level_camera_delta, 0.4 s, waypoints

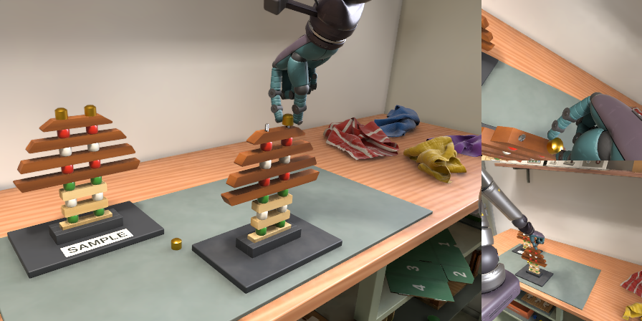R 84 146 644, 0 100 0, -42 0 91, 0, tips 4 36 124, 27 55 125, 7 45 70, -10 42 62, -22 41 56. Base. Camera 394, 1 33 94, 100 -4 0

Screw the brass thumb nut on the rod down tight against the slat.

R500499500500501500500t511504498i493496497m500500499l500500500 B500501500
